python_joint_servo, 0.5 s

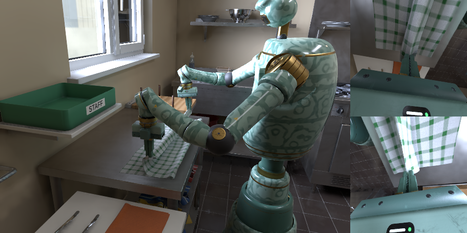R joints 50 41 -43 91 117 -140 -1, 461 -295 954, -15 0 -99, 99 0 -15, 3. L joints 45 37 -31 89 105 -141 -11, 492 321 958, -3 -1 -100, -100 1 3, 2. Torso joints 396. Base. Camera 204 1117 1413, 22 -91 -34, -97 -24 3
right.servo_j([0.867, 0.715, -0.759, 1.594, 2.039, -2.451, -0.019])
right.gripper.move(0.003)
left.servo_j([0.781, 0.652, -0.539, 1.557, 1.838, -2.452, -0.192])
left.gripper.move(0.002)
torso.move(0.396)
base.move(0.000, 0.000, 0.000)

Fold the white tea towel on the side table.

right.servo_j([0.873, 0.869, -0.795, 1.846, 2.153, -2.421, 0.114])
right.gripper.move(0.006)
left.servo_j([0.787, 0.853, -0.613, 1.839, 2.067, -2.462, 0.020])
left.gripper.move(0.000)
